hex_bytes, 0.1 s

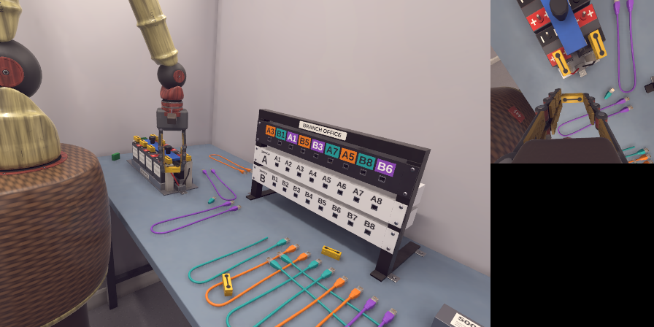R -210 319 846, 1 100 0, 96 -1 26, 46. Base. Camera 440, 3 33 94, 100 -9 0

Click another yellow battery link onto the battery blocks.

8697FC7997E77FA8EFC0E800800800
